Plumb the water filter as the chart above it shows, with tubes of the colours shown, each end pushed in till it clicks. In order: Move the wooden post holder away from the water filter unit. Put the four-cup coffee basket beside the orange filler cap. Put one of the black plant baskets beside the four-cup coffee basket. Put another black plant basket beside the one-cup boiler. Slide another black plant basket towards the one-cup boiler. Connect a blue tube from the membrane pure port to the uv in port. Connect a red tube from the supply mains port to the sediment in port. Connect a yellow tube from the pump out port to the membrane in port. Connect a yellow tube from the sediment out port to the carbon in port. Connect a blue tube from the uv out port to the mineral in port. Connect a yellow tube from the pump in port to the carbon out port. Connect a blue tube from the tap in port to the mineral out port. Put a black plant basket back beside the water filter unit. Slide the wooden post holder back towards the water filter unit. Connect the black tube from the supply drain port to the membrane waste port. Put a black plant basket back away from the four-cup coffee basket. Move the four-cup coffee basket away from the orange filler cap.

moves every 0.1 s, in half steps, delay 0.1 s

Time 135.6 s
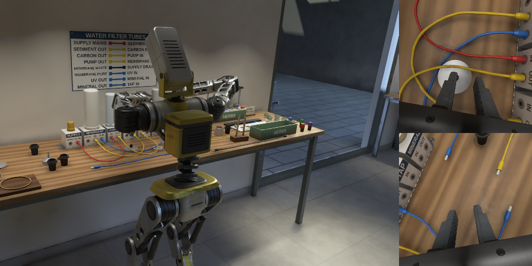C518 R488645742518587546593500463027e548582716 L415661712464591479448499586027e416601654

R513496498 L506500495500490500500
R504498498502502499500 L501500497
hold
R500500500500500500500
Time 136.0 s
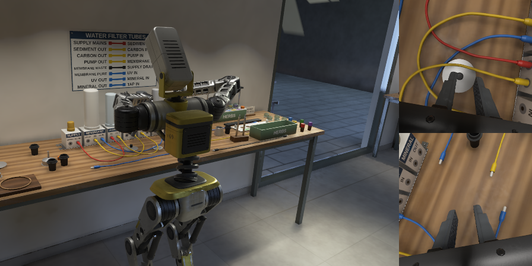C518 R490644742520587546592500460027e550582715 L416661710466591477443500582027e417601654

hold
B500500501
B500500506
B500500513
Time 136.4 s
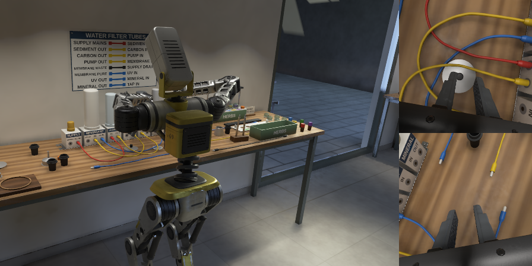C518 R490644742520587545592500460027e550582715 L416661710466591477443500582027e417601654

B500500520
B500500527
R497500499 B500500534
L497500499 B500500541
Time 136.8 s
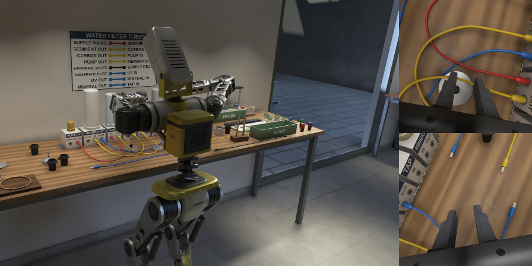C518 R482644742517587547594500465027e543582718 L410661706467591475438499579027e414601650

L497500499500498500500 B500500547
B500500553
B500500558
B500500563
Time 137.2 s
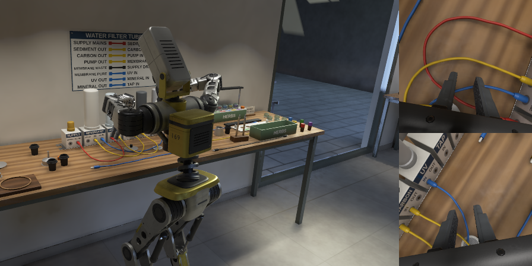C518 R459644739509587549598500481027e526582725 L394661692472591470426499567027e408601639

R498500501 B500500567
L499500498 B500500571
B500500575
R499500498 B500500578
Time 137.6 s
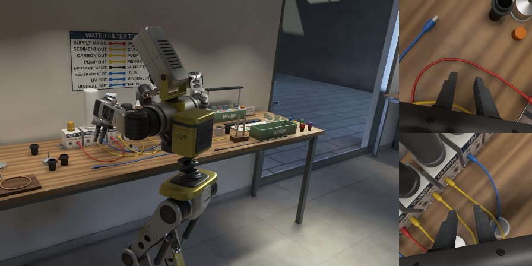C518 R431644730499587550600500502027e501582731 L378661670479591464413500550027e403601622

B500500580
B500500581
B500500582
B500500582
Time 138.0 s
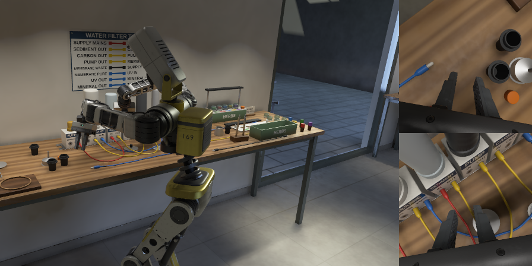C518 R402644713487587548596500527027e469582730 L365661641489591461404500527027e401601601

B500500582
B500500581
B500500580
B500500577
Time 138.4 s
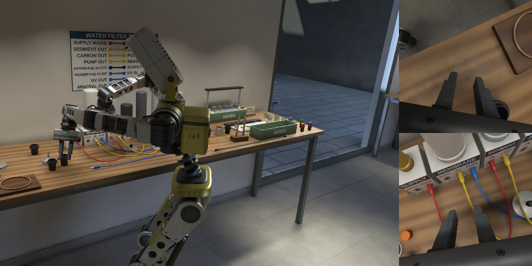C518 R378644688475587543587500550027e438582722 L359661610499591459400500502027e404601579

B500500574
B500500571
B500500567
B500500563
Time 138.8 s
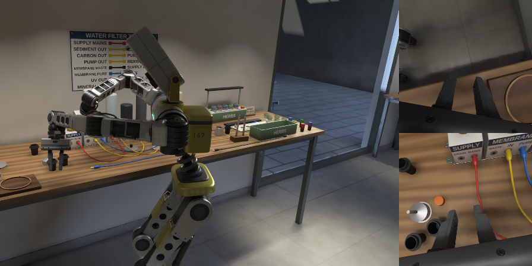C518 R362644661466587536573500568027e412582707 L361661581508591460402500479027e412601561

R501500502 B500500558
B500500552
B500500546
L499500503 B500500540
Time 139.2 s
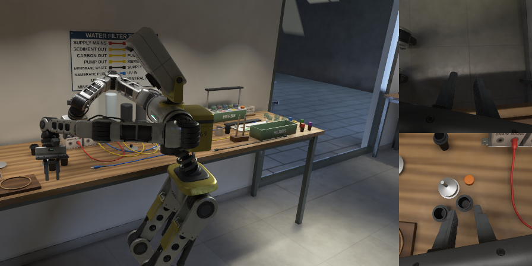C518 R354644641461587531562500579027e395582693 L367661562514591462407500464027e421601548

B500500534
R501500502 B500500527
B500500520
B500500513
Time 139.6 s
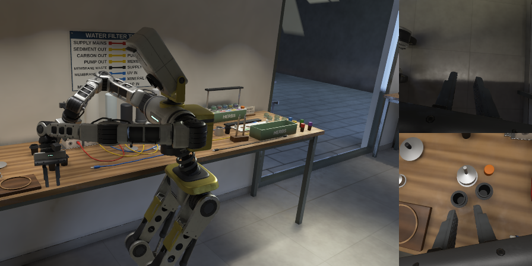C518 R351644626458587526552500585027e386582682 L372661548519591463411499454027e428601542

R499500503 L499500503
B498500500
B492500497
L502498499 B486500494
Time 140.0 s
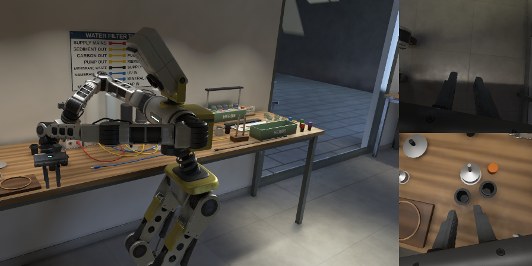C518 R351644625457587525551500586027e385582680 L373661547519591464412500452027e429601541

B479500492
B473500489
B467500487
B462501484
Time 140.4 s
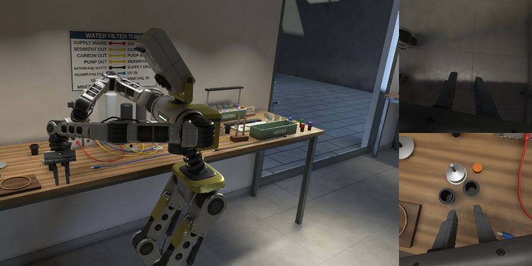C518 R361644633458587527553500585027e394582687 L381661555518591463411500455027e435601547

B457501482
B452501480
L499500503 B447501479
B443501477
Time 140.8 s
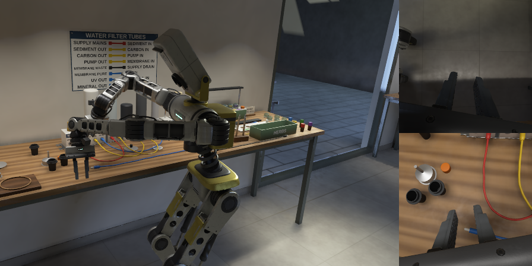C518 R380644650460587529558500581027e415582701 L396661571516591462408500460027e449601558

B440501475
R501500502 L500500500500502500500 B437502474
B433502473
B431502472
